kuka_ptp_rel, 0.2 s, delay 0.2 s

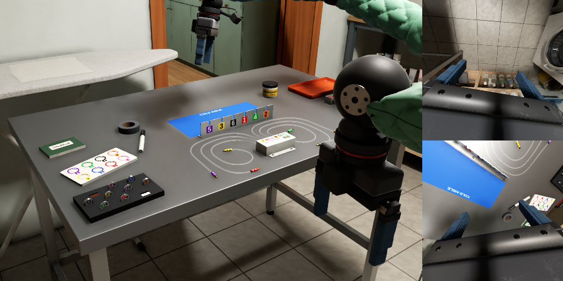R joints 12 102 -7 103 107 -79 47, 633 -690 208, 21 12 -97, 56 80 22, 110. L joints 94 38 -83 105 -85 98 -112, 745 95 167, 0 0 -100, 0 100 0, 110. Torso joints 524. Camera 1123 461 546, -37 -82 -44, -91 41 0

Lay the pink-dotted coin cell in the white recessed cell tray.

R: PTP_REL {A1 3.82, A2 -2.17, A3 -3.75, A4 -1.21, A5 -0.85, A6 1.39, A7 4.07}
L: PTP_REL {A1 -0.05, A2 0.00, A3 -0.03, A4 0.01, A5 -0.05, A6 -0.05, A7 0.00}
SET_torso({t1 0.9})
